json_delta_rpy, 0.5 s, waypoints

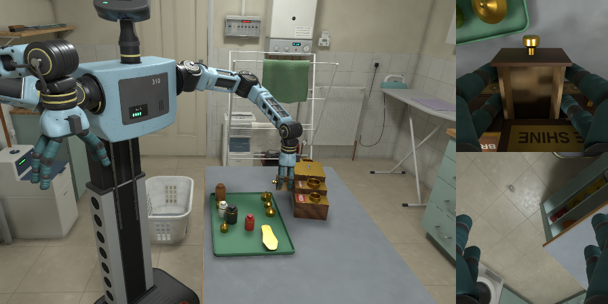R 327 -372 393, 0 0 -100, 0 100 0, 112, tips 19 -66 131, 19 66 131, -19 66 131, -19 -66 131. L 444 413 71, 0 0 -100, -51 86 0, 56, tips 19 36 131, 19 -37 131, -19 -37 131, -19 36 131. Base. Camera 936 -655 707, -54 74 -41, 80 60 4

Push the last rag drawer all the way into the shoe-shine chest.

{"right": {"position": {"x": 0.1, "y": 0.0, "z": 0.0}, "rotation": {"roll": 0.0, "pitch": -0.1, "yaw": 0.0}}, "left": {"position": {"x": 0.1, "y": -0.1, "z": 0.1}, "grip": 0.69, "thumb": {"thumb_x": 0.0, "thumb_y": 11.0, "thumb_z": 0.0}, "index": {"index_x": 0.0, "index_y": -9.5, "index_z": 0.0}, "middle": {"middle_x": 0.0, "middle_y": -9.5, "middle_z": 0.0}, "ring": {"ring_x": 0.0, "ring_y": 10.5, "ring_z": 0.0}}}
